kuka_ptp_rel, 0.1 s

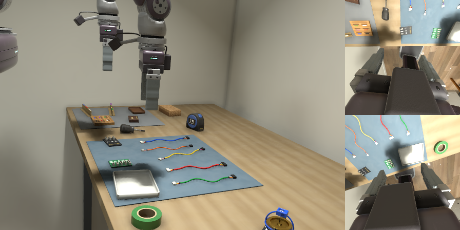R joints -17 34 27 80 0 39 17, 486 -62 210, 0 0 -100, 0 -100 0, 94. L joints 6 16 20 115 0 28 -6, 386 221 259, 0 0 -100, 0 -100 0, 94. Torso joints 824. Camera 377 -860 387, 20 95 -25, 98 -19 7

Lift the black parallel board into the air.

R: PTP_REL {A1 -0.03, A2 0.06, A3 -0.07, A4 -0.09, A5 0.01, A6 0.17, A7 0.03}
L: PTP_REL {A1 0.05, A2 0.05, A3 -0.04, A4 -0.08, A5 0.06, A6 0.13, A7 -0.08}
